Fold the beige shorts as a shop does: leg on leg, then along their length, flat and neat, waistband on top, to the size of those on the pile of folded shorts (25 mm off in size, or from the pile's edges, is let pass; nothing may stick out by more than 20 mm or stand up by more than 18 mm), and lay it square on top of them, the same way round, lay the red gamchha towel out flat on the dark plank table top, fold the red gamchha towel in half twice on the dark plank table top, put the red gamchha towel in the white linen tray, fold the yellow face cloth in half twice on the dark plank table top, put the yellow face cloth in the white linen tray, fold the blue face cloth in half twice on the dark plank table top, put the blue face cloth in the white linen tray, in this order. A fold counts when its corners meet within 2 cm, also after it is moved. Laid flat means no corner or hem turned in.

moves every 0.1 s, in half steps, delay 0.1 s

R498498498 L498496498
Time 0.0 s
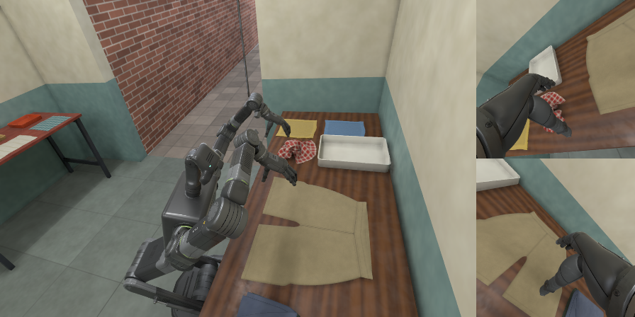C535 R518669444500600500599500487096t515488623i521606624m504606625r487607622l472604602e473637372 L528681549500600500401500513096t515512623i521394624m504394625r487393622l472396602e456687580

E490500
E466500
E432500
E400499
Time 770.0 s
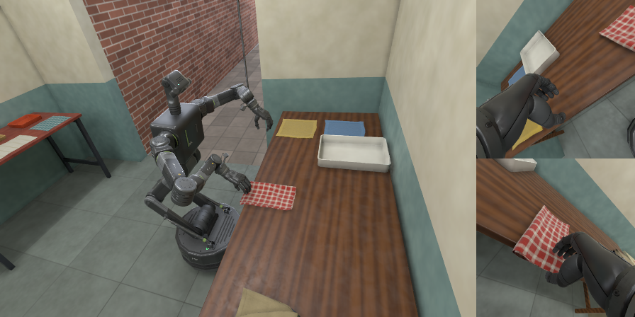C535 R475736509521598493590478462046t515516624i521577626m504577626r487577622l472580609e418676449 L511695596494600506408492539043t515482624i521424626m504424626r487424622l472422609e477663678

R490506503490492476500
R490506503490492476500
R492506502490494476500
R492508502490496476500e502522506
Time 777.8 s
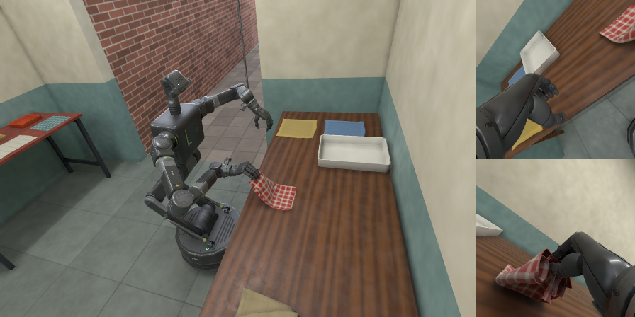C535 R498709503579555474553417483000t517535626i522551626m502547625r488545620l473549609e410693450 L511695596494600506408492539043t515482624i521424626m504424626r487424622l472422609e477663678

R545440490504500511500
R549438490506500511500
R551440490506500513500
R552440491504500513500e533456504
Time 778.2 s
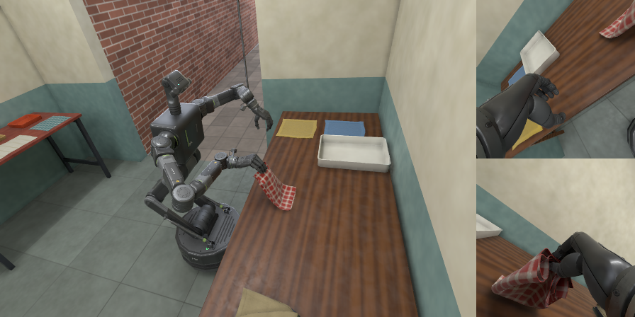C535 R507697501575562476559421481000t517535626i522551626m502547625r488545620l473549609e415686450 L511695596494600506408492539043t515482624i521424626m504424626r487424622l472422609e477663678

R552440491504500513500e533452506
R551442494503500510500e535456510
R547444495502500508500
R542444501502500506500
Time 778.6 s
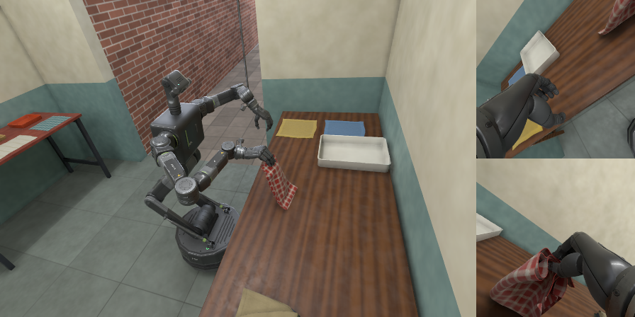C535 R518686500569569478566428478000t518535626i522551626m502547625r488545620l473549609e422677451 L511695596494600506408492539043t515482624i521424626m504424626r487424622l472422609e477663678

R537444503501500504500
R533446510
R532444515
R535444524e538468527
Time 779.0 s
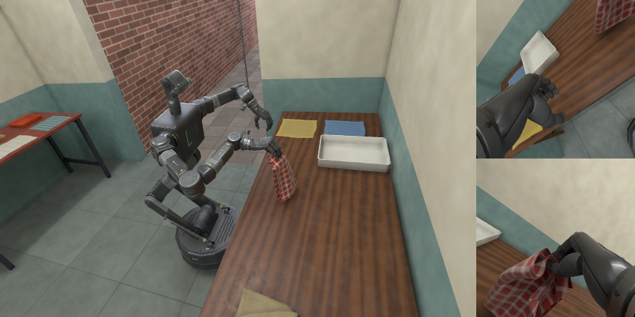C535 R526676501567571479568430478000t518535626i522551626m502547625r488544620l473549609e428672454 L511695596494600506408492539043t515482624i521424626m504424626r487424622l472422609e477663678

R535446531
R533448538
R533446544
R533448548
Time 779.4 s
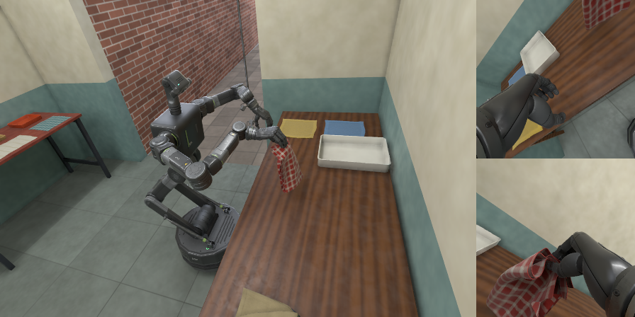C535 R533666506567571479568430478000t518535626i522551626m502547625r488544620l473549609e436666461 L511695596494600506408492539043t515482624i521424626m504424626r487424622l472422609e477663678

R529448551e544466551
R523456545e532470540
R515468533
R506482517
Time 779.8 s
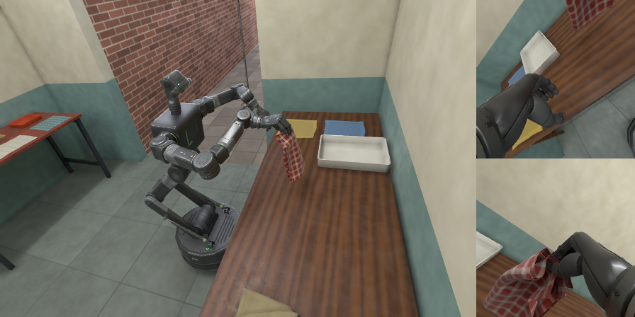C535 R540656516567571479568430478000t518535626i522551626m502547625r488544620l473549609e444660470 L511695596494600506408492539043t515482624i521424626m504424626r487424622l472422609e477663678

hold
hold
hold
hold
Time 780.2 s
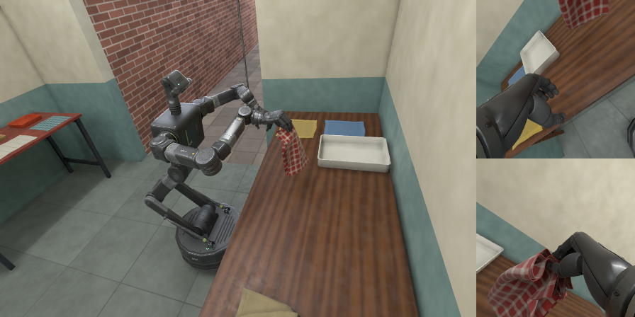C535 R541655518567571478568430478000t518535626i522551626m502547625r488544620l473549609e446658472 L511695596494600506408492539043t515482624i521424626m504424626r487424622l472422609e477663678

R497498499
hold
hold
hold
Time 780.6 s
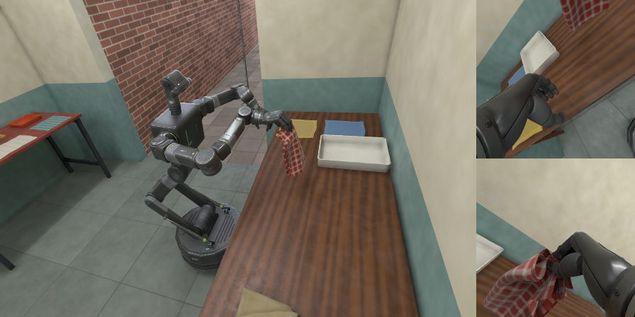C535 R541655518567571478568430478000t518535626i522551626m502547625r488544620l473549609e446658472 L511695596494600506408492539043t515482624i521424626m504424626r487424622l472422609e477663678

hold
hold
hold
hold
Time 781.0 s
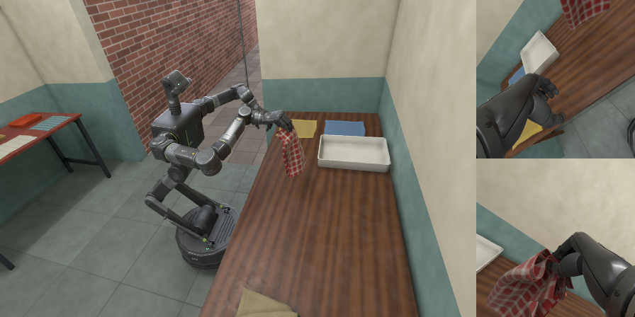C535 R541655518567571479568430478000t518535626i522551626m502547625r488544620l473549609e446658472 L511695596494600506408492539043t515482624i521424626m504424626r487424622l472422609e477663678

hold
hold
hold
hold
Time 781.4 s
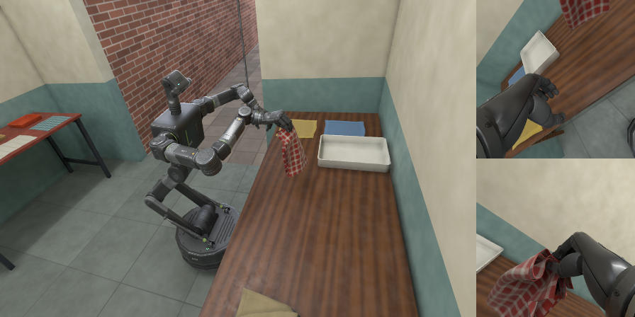C535 R541655518567571479568430478000t518535626i522551626m502547625r488544620l473549609e446658472 L511695596494600506408492539043t515482624i521424626m504424626r487424622l472422609e477663678

hold
hold
hold
hold
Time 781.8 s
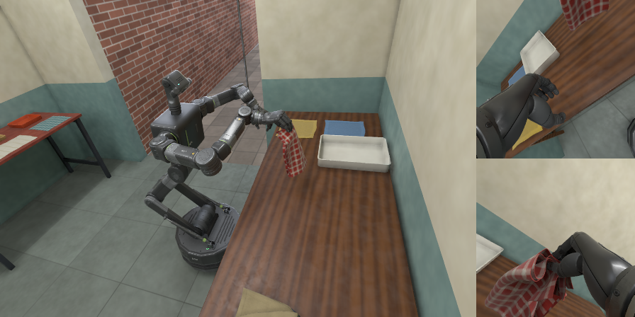C535 R541655518567571479568430478000t518535626i522551626m502547625r488544620l473549609e446658472 L511695596494600506408492539043t515482624i521424626m504424626r487424622l472422609e477663678

hold
hold
hold
hold
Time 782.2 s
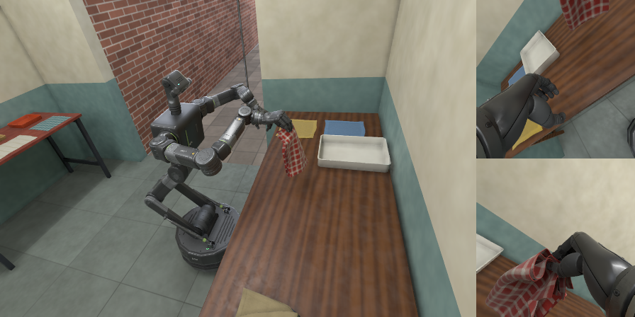C535 R541655518567571479568430478000t518535626i522551626m502547625r488544620l473549609e446658472 L511695596494600506408492539043t515482624i521424626m504424626r487424622l472422609e477663678

hold
hold
hold
hold
hold
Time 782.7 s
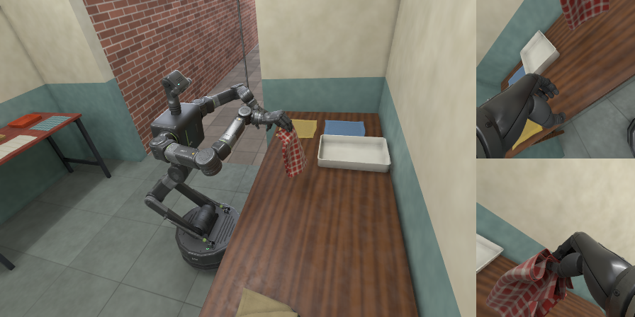C535 R541655518567571479568430478000t518535626i522551626m502547625r488544620l473549609e446658472 L511695596494600506408492539043t515482624i521424626m504424626r487424622l472422609e477663678

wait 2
R491496497501500504500
R483496493505502509500
R475494489507504516500
R470494487509506520500
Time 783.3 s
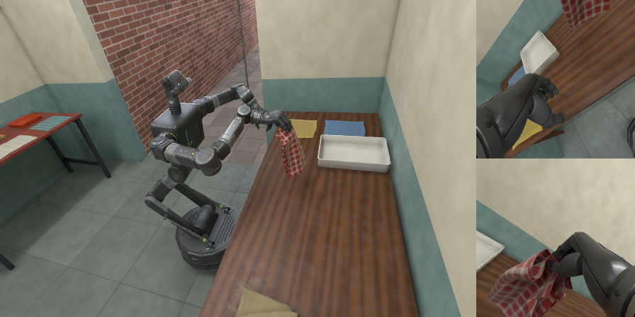C535 R539655518564574479570433476000t518535626i522551626m502547625r488544620l473549609e446658472 L511695596494600506408492539043t515482624i521424626m504424626r487424622l472422609e477663678

R466494486509506522500
R464494487509506522500
R466494486510506524500
R465494484510508524500
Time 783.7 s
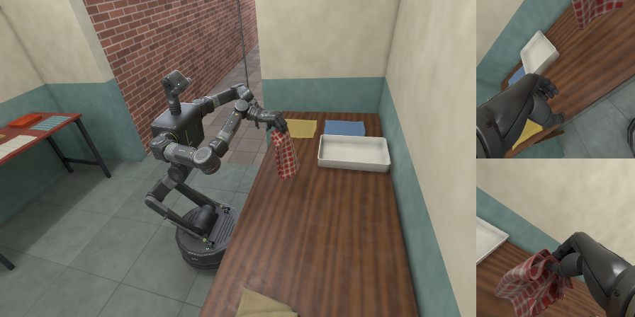C535 R533654515551584482578446469000t518535626i522551626m502547625r488544620l473549609e445655471 L511695596494600506408492539043t515482624i521424626m504424626r487424622l472422609e477663678

R465494484512508523500
R466494486511506522500e495480497
R466494486509506522500
R467496483510506524500
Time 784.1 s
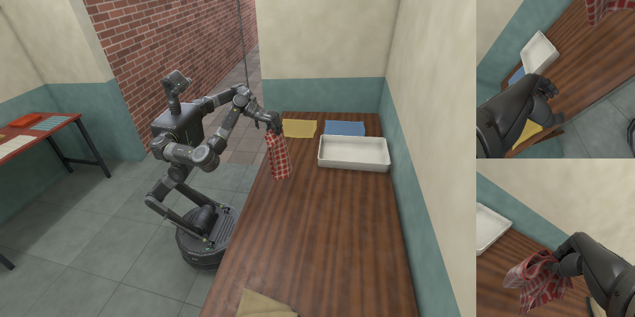C535 R526654513537592487584461462000t518535626i522551626m502547625r488544620l473549609e444652470 L511695596494600506408492539043t515482624i521424626m504424626r487424622l472422609e477663678

R465496484510506524500
R468494485510506524500
R466494486510508524500
R466496486512508523500e493476498
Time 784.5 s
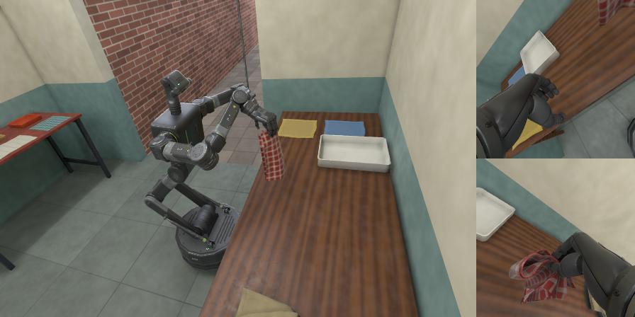C535 R519654510520598492587478456000t518535626i522551626m502547625r488544620l473549609e443649470 L511695596494600506408492539043t515482624i521424626m504424626r487424622l472422609e477663678

R465496484509506522500e484468490
R467496483509506522500e482464489
R472496486508504518500e489474493
R478496490507504515500e491482497
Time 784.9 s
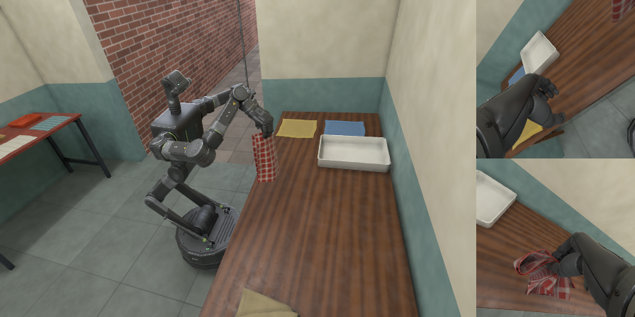C535 R513654508505600498587495451000t518535626i522551626m502547625r488544620l473549609e441644469 L511694596494600506408492539043t515482624i521424626m504424626r487424622l472422609e477663678

Re493486498
hold
R497498499
hold
